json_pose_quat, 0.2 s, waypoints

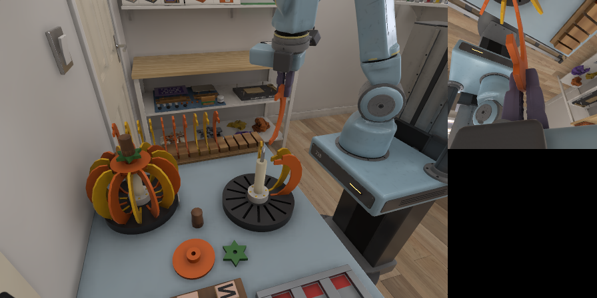R 434 75 1126, -11 -10 -99, 68 -74 0, 4. Camera 705 519 1311, -24 -79 -56, -96 28 1
{"arm": {"position": [0.434, 0.075, 1.126], "rotation": [0.029, 0.929, 0.362, -0.068], "gripper": 0.004}}

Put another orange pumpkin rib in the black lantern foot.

{"arm": {"position": [0.435, 0.075, 1.086], "rotation": [0.027, 0.927, 0.367, -0.068], "gripper": 0.000}}
